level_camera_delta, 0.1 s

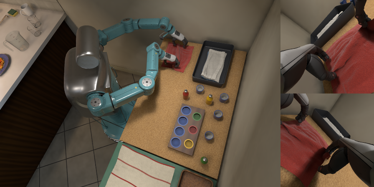R -7 1138 787, 1 100 4, 97 0 -22, 56, tips 15 11 124, 21 81 126, 4 83 125. L 68 1143 958, 1 100 4, -94 0 34, 55, tips 15 -12 124, 21 -82 125, 4 -82 125. Base. Camera 1984, -19 88 44, 98 21 0

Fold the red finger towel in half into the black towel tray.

R503487500500500500499t500500500i500500500m500499500 L498500501500500500501t500500500i500500500m500500500 B500500500
